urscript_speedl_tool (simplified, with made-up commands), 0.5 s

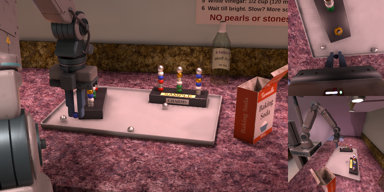R -179 446 968, -1 100 0, 97 1 -24, 15. Base. Camera 494, 0 39 92, 100 1 0

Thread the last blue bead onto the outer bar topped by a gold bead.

speedl(in_tool([0.121, 0.018, -0.162, -0.01, 0.00, 0.00]), a=5)
rq_move(231)
set_base([0.000, 0.000, 0.000])
